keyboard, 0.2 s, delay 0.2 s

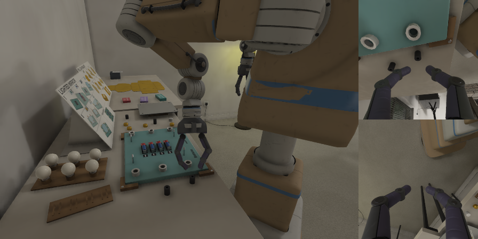R 338 255 973, 0 100 0, -78 0 -62, 29, tips 0 -23 146, 0 23 147. L 47 358 481, 4 93 -37, 99 0 10, 30, tips 0 23 146, 0 -23 146. Base. Camera 425, 0 39 92, 100 -1 0

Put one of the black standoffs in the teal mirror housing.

R> x1 L> f19
